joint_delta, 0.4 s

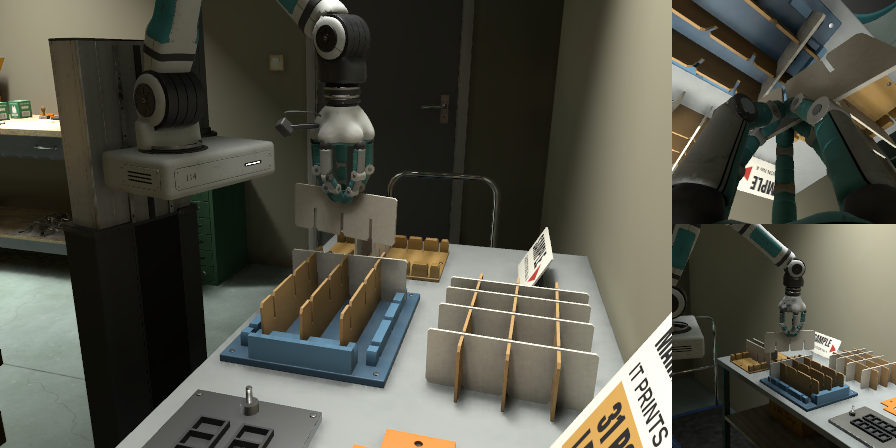R joints 4 12 117 2 52 -94, 508 -22 193, -1 3 -100, 2 100 3, 10, tips 0 -10 145, 11 -4 147, 8 12 147, -8 12 147, -11 -4 148. Torso joints 724. Base. Camera 1022 -809 416, -53 80 -28, 83 56 0

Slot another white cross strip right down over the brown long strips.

R549556448497501291490t500503499i496505497m497495498r503495498l505504497
